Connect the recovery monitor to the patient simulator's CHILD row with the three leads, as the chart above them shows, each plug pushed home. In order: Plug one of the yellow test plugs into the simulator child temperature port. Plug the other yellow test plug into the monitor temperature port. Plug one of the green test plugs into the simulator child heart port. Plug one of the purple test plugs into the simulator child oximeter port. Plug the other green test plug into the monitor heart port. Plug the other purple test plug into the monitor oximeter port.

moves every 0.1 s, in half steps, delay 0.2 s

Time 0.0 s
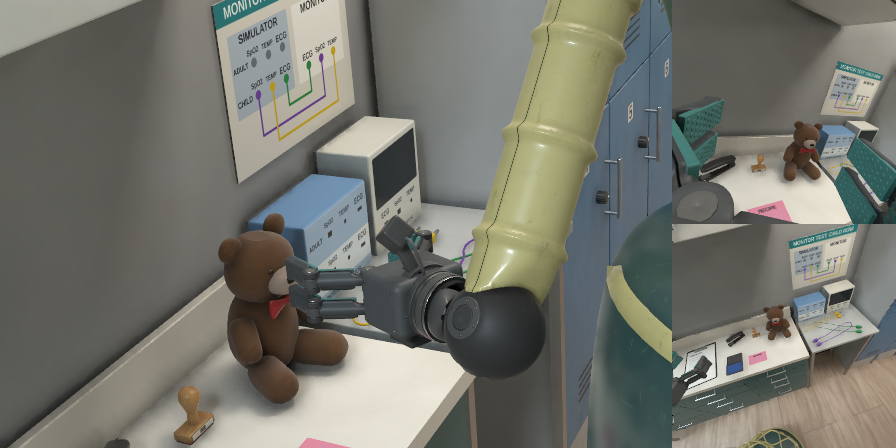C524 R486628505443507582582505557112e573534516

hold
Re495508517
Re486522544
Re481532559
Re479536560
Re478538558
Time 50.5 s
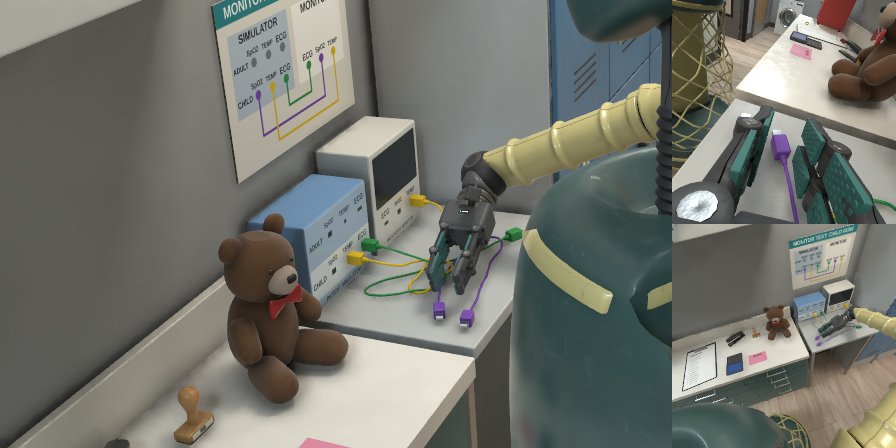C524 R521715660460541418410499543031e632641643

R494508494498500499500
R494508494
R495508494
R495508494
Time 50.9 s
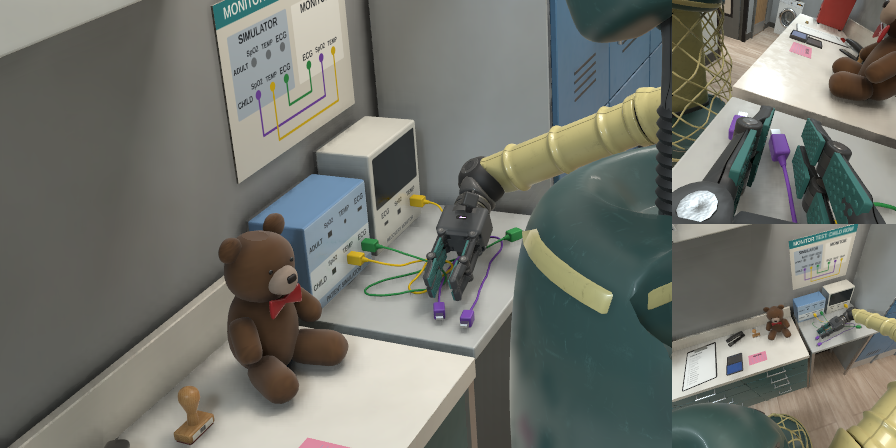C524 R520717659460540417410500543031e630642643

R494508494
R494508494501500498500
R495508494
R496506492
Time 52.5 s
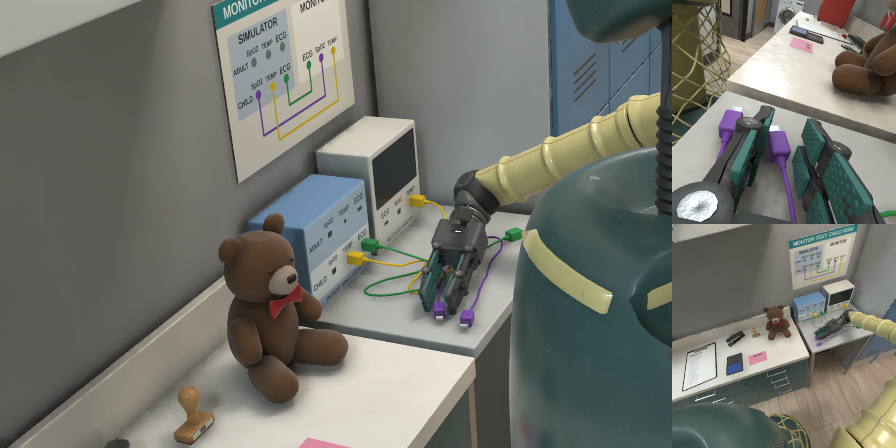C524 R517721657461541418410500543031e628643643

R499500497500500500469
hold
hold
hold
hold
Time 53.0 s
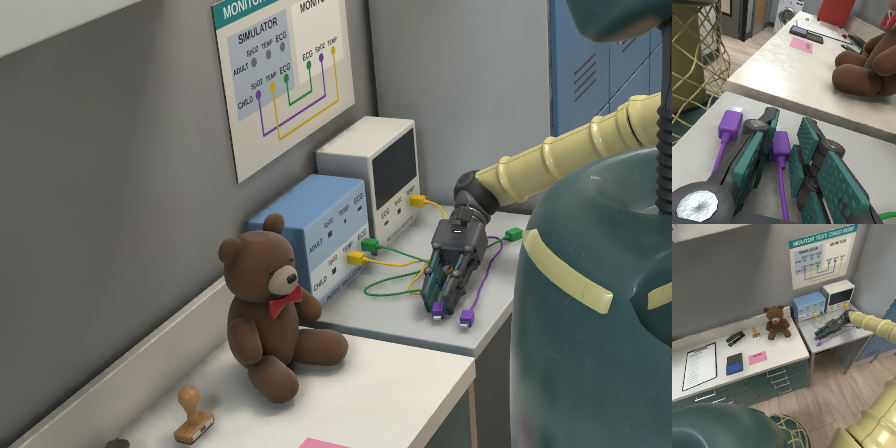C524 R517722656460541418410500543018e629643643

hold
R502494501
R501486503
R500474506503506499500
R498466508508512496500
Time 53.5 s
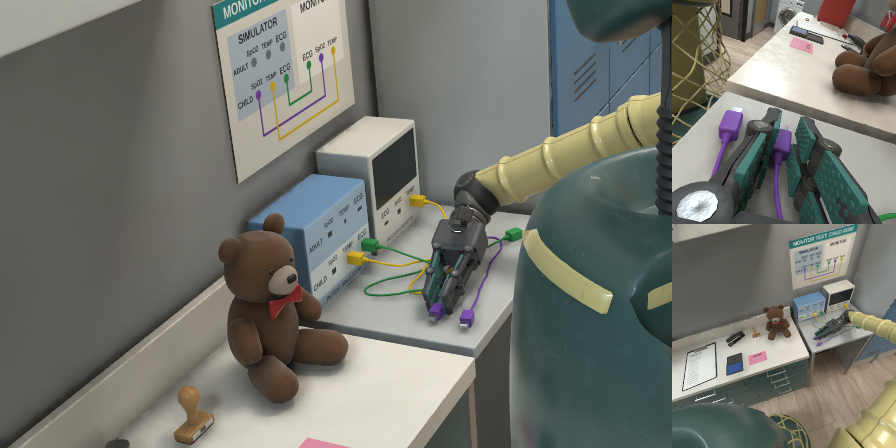C524 R518721657461541418410501543018e629643643

R495462509511520493500
R491462510514530490500
R482468511516542490500e560452483
R474472511514550490500e560456481
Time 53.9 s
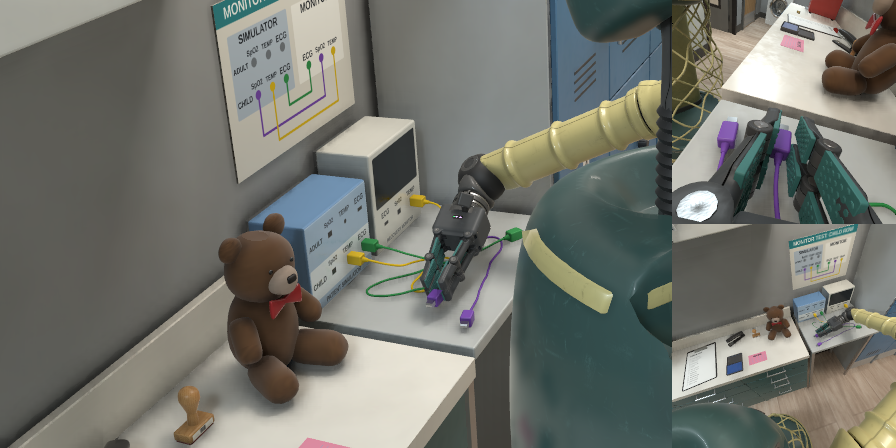C524 R517713659451548427417502556018e636634641

R467478511511554491500e550458482
R463482511506556494500e543462482
R461486511503558497500
R461490511503558499500
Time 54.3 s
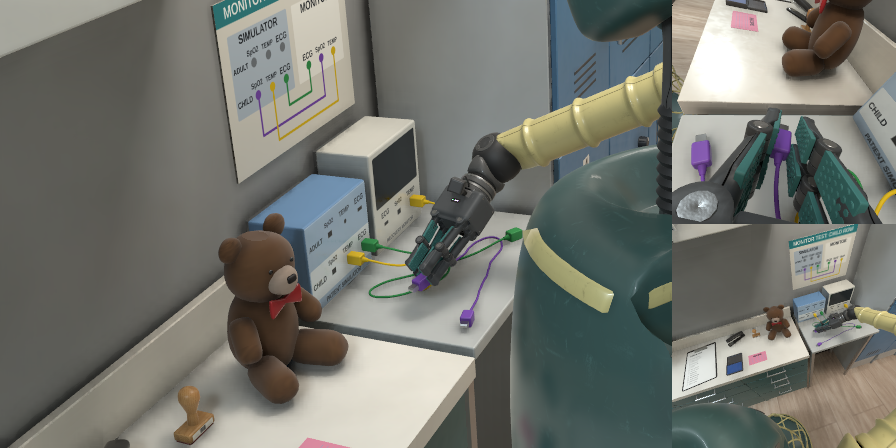C524 R511709661434557451441501581018e646625638

R460494513502558501500
R458498514502558501500
R458500514501558503500
R458504514501558504500
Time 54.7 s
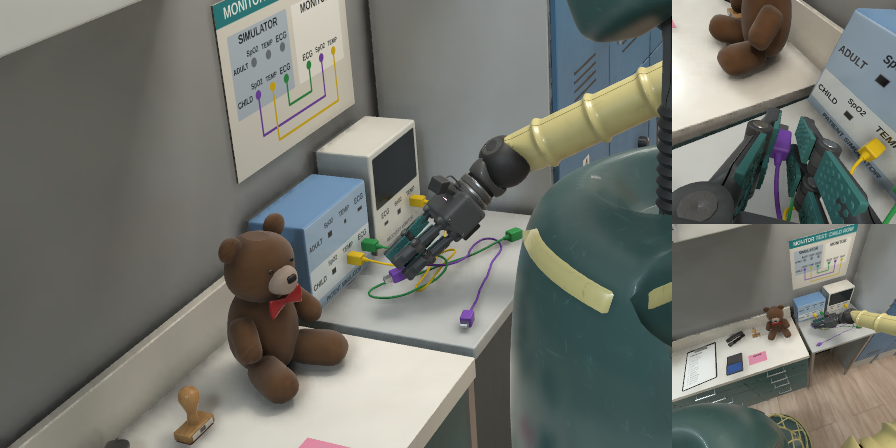C524 R502707664420557483480501598018e647617636

R458510514501556509500
R460514515504554514500
R467516513505548516500e470536516
R472514510507540517500e480550517
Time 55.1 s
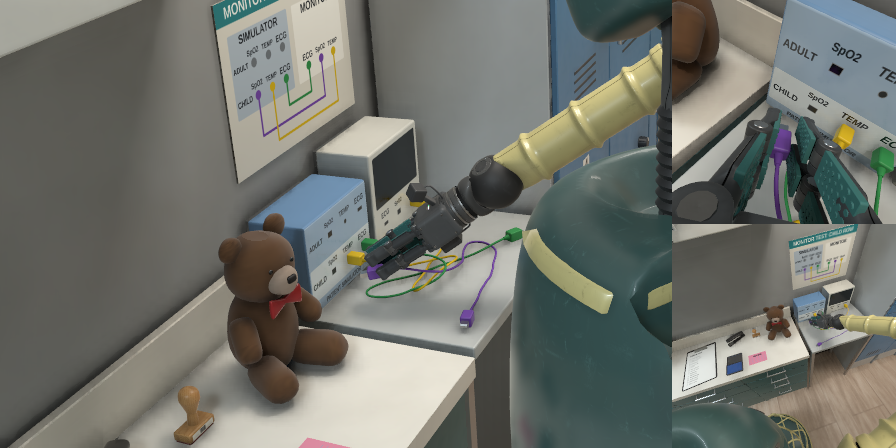C524 R493708668417553518521500598018e639613637

R479512508506528514500e485550514
R486510504505518512500e493540510
R493506502e498526506
hold
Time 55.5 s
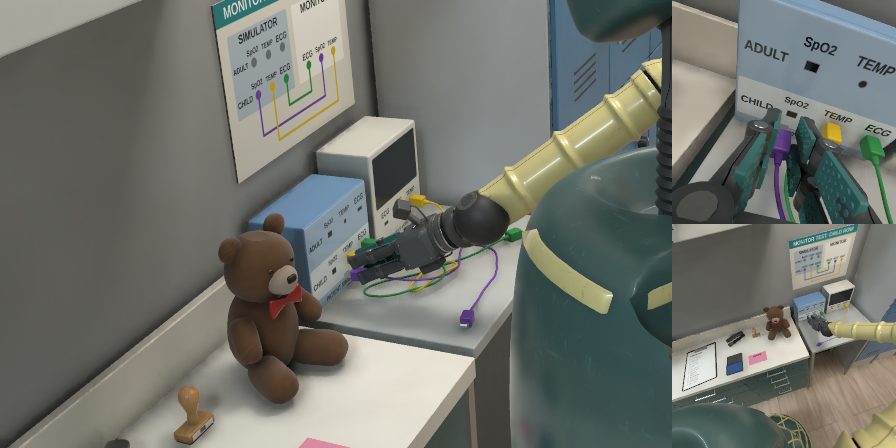C524 R488711670420542542547500589018e636622640

hold
hold
hold
hold
R498500499500502500500
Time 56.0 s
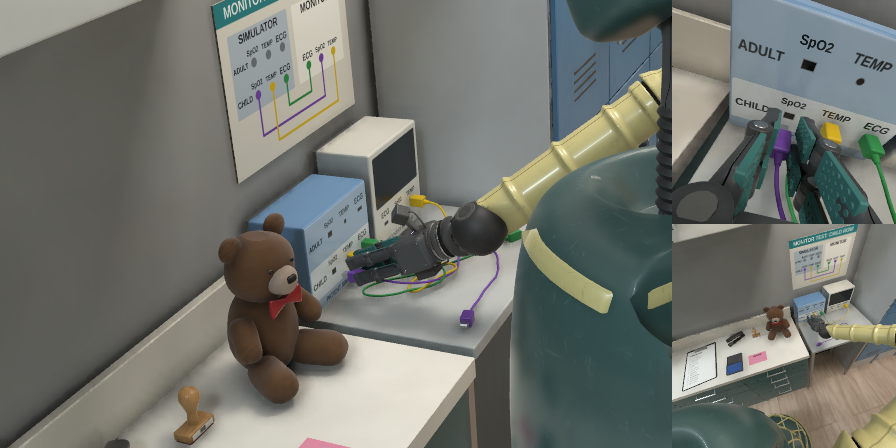C524 R488711670420541543547500588018e636623640

R495498503
R492498506502504501500
R489500507
R489500507501504498500
R491500508501504498500
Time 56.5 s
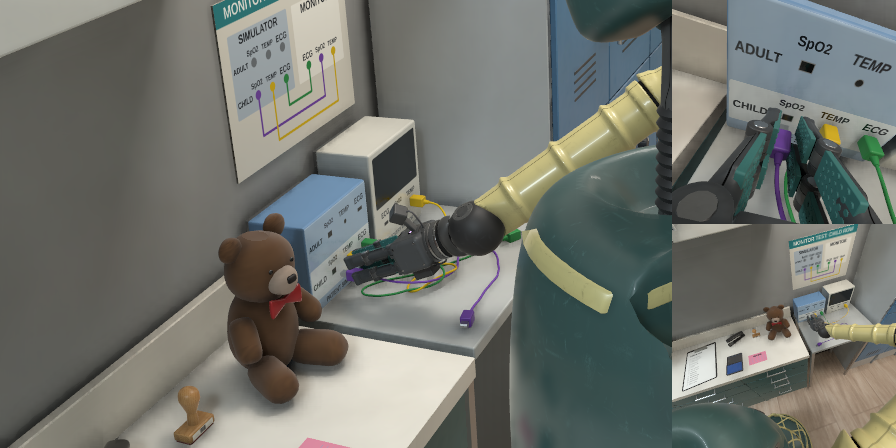C524 R486711672420541545549500587018e634623640

R490498505
R491498503
R491498503
R488500505
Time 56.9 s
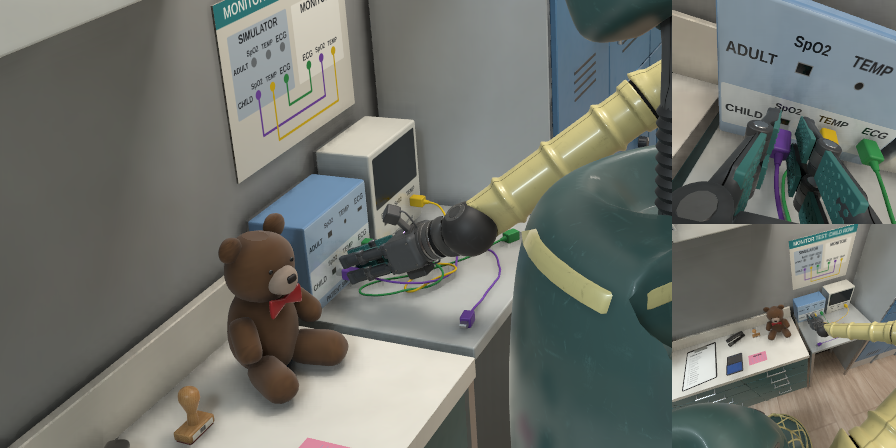C524 R485711673422541546551499586018e631622641

R488500505
R490500505
R488500505
R487500507
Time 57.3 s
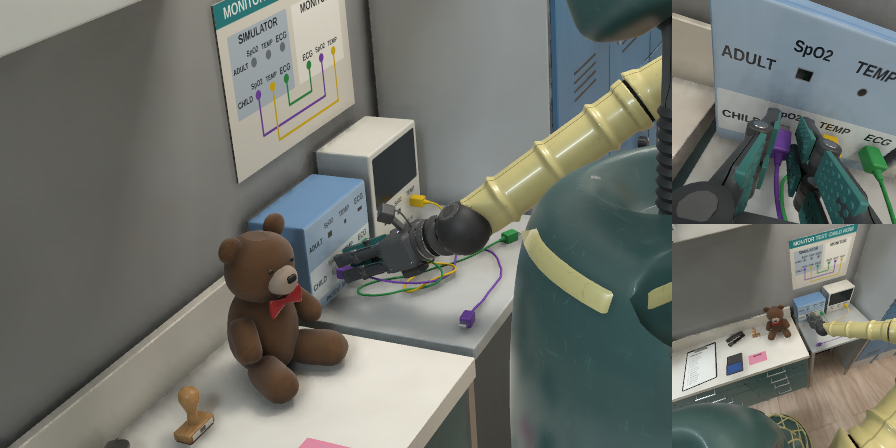C524 R483711674422541546551499586018e629622641

R486500506
R483500507
R481500509
R482500509
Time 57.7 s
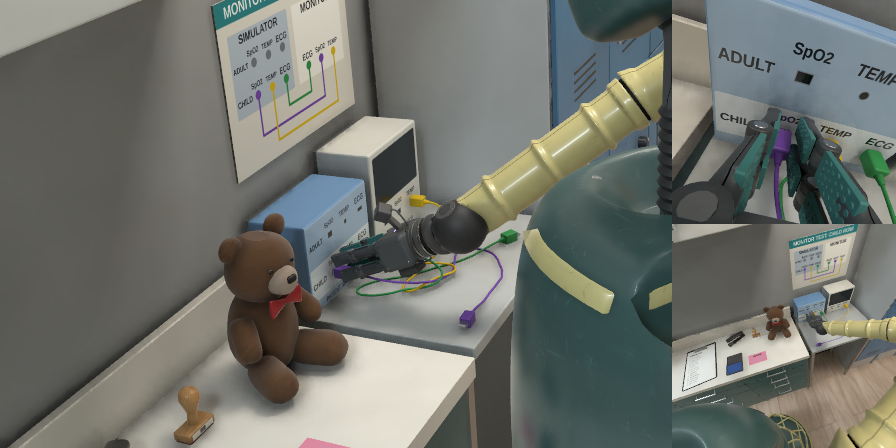C524 R482711675422542546551499586018e627622641

R479500512
R475500513
R496502501502500501500
R497500501501500503500
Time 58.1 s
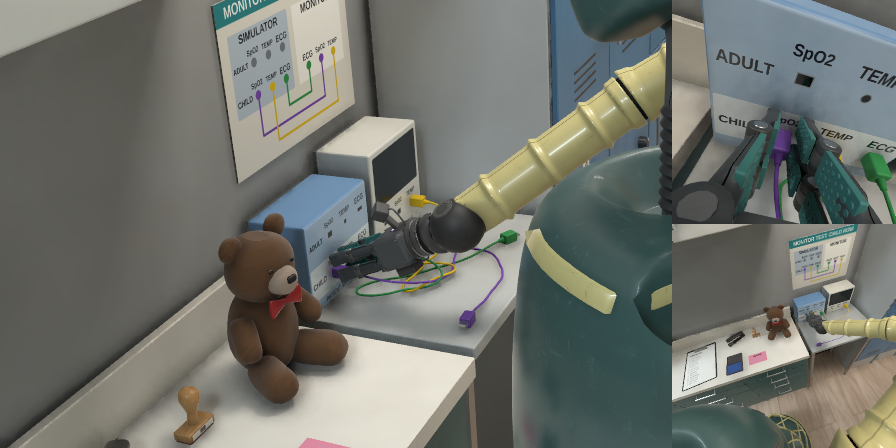C524 R481711675422543546550500586018e626621641

hold
R494500500
R494500500
R496500501
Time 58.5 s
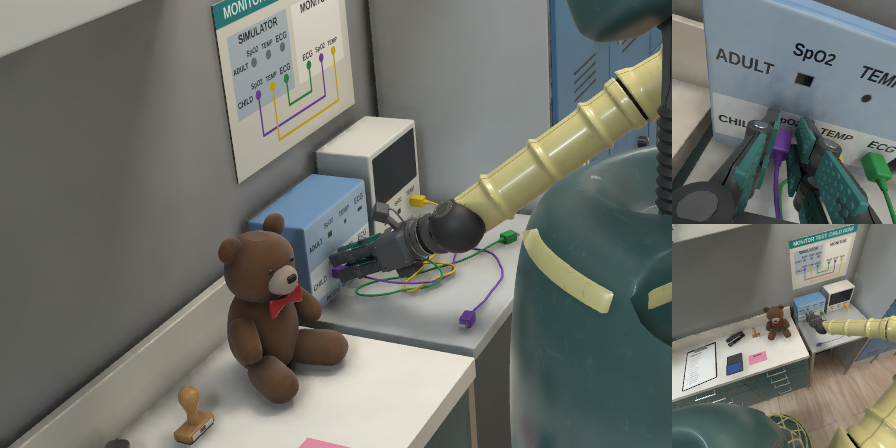C524 R481711675422542546550500587018e627622641

R497500501501500503500
R501498498
R503498497
hold
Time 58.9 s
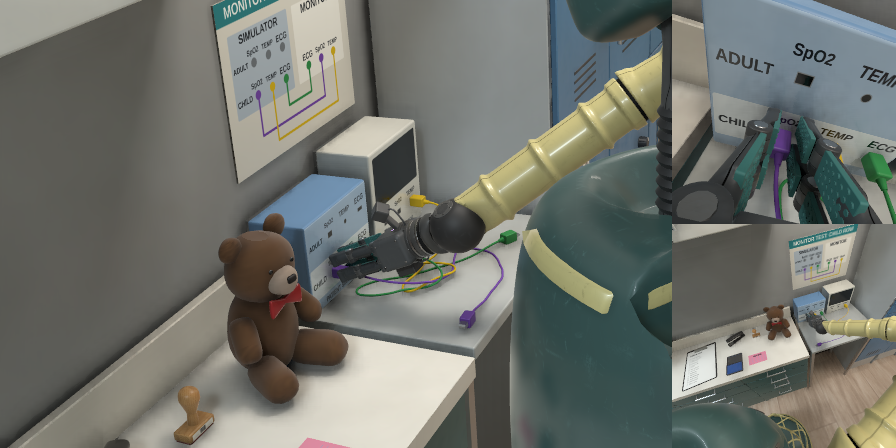C524 R481711675421542546550500587018e627623641

hold
R501498498
hold
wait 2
R501498498500500500515
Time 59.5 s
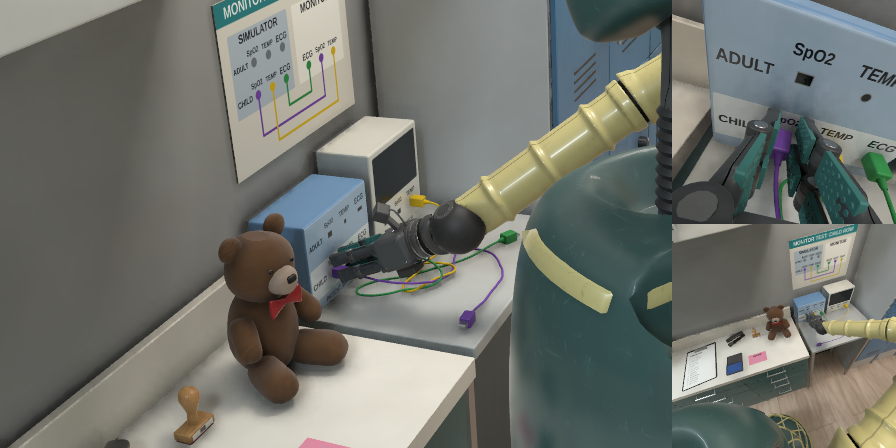C524 R481711675421541546550500586018e628623641

R501498498500500500514
hold
hold
R500500500
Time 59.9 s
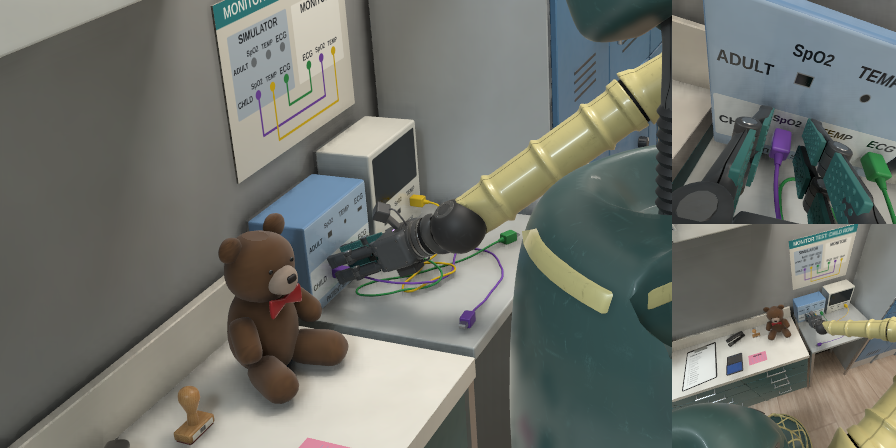C524 R481711675421541546550500586032e628623641

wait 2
R505494497
R510488495500502500500
R515480492500504500500
R519474491499506497500
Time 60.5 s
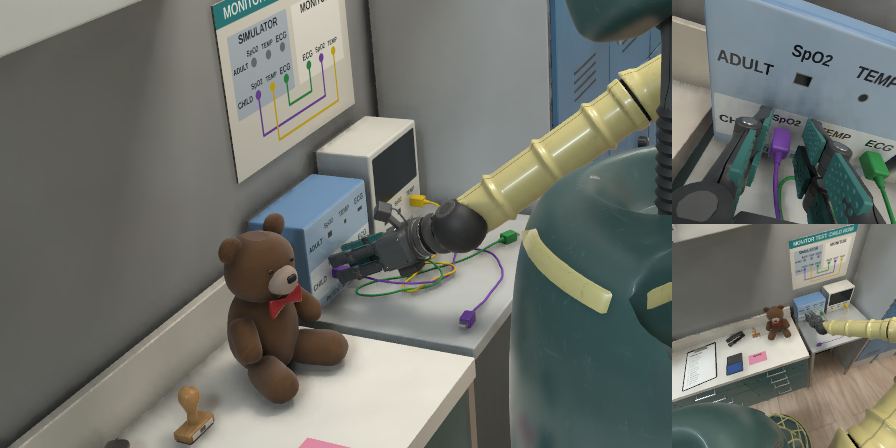C524 R483710674422541546551500586032e629622641

R526474496496514492500
R533476502493524489500
R540484513490536486500
R549492524488546486500
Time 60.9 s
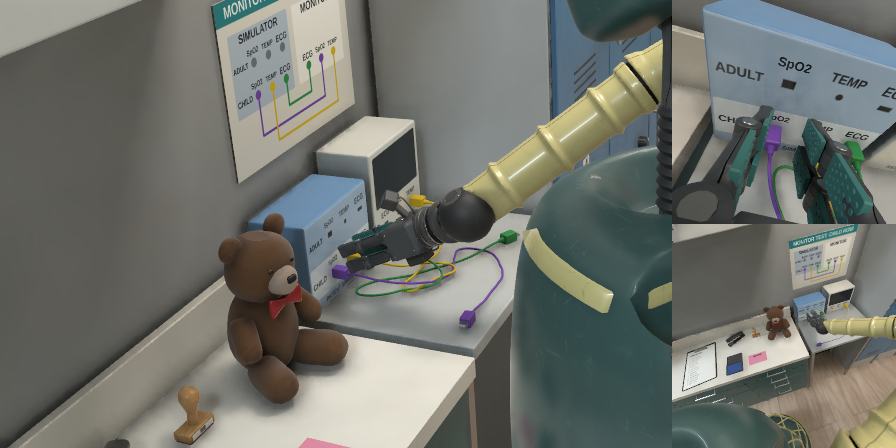C524 R488705674429546553559500580032e629611638

R560498536489552488500
R566502542490554491500e462456486
R572504546494556494500e469470490
R573506548497558497500e476488497
